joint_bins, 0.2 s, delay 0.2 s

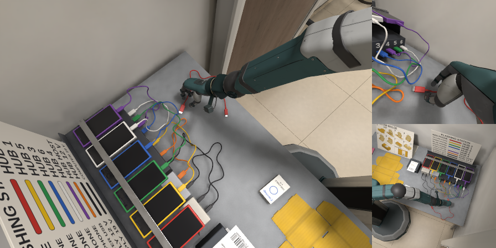R joints -25 78 73 -16 27, 677 321 39, 5 33 -94, 100 6 8, 13, tips 15 27 124, 15 67 126, 7 43 74. Torso joints 814. Base. Camera 418 501 719, 27 -16 -95, -64 -77 -5

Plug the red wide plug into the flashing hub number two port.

125 134 110 149 96 35 128 128 128 128 128 128 128 128 128 128 128 128 128
